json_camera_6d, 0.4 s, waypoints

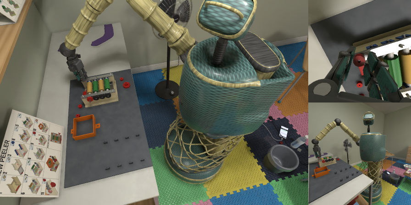R -500 -177 1242, 4 59 81, 93 27 -25, 30. Base. Camera 1012, -4 -59 -81
{"arm": {"position": [-0.500, -0.177, 1.242], "rotation": [0.368, -0.760, 0.536, 0.929, 0.274, -0.249], "gripper": 0.030}, "base": [0.000, 0.000, 0.000]}

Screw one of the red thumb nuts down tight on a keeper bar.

{"arm": {"position": [-0.500, -0.175, 1.243], "rotation": [-0.557, -0.653, 0.513, 0.829, -0.472, 0.300], "gripper": 0.030}, "base": [0.000, 0.000, 0.001]}
